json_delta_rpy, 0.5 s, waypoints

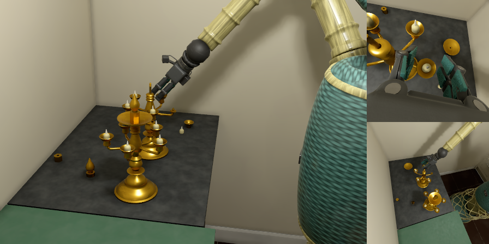R 794 -270 226, 63 6 -77, 9 -100 0, 57. Camera 98 1031 772, 38 -83 -42, -90 -43 3

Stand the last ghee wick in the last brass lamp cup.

{"arm": {"position": {"x": -6.2, "y": -2.1, "z": 11.9}, "rotation": {"roll": 0.1, "pitch": 0.0, "yaw": 1.0}}}
